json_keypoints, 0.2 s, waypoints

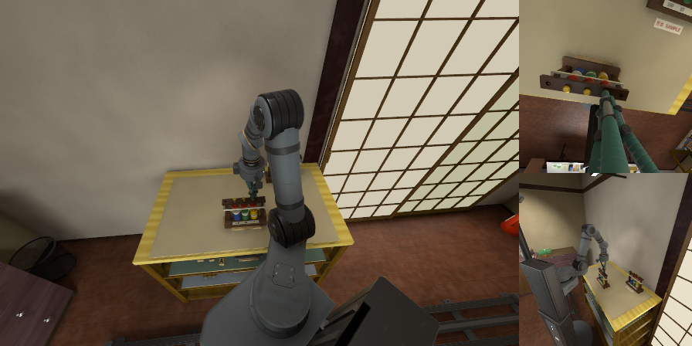R 422 -207 211, 1 0 -100, 34 -94 0, 2. Base. Camera 2 115 865, 54 -46 -70, -65 -76 0
{"arm": {"points": [421.6, -206.4, 330.6, 418.7, -196.3, 210.6, 426.0, -216.9, 210.6]}, "base": [0.0, 0.0, 0.000]}

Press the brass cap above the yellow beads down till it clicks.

{"arm": {"points": [421.5, -206.5, 317.6, 418.7, -197.1, 197.6, 425.4, -215.9, 197.6]}}
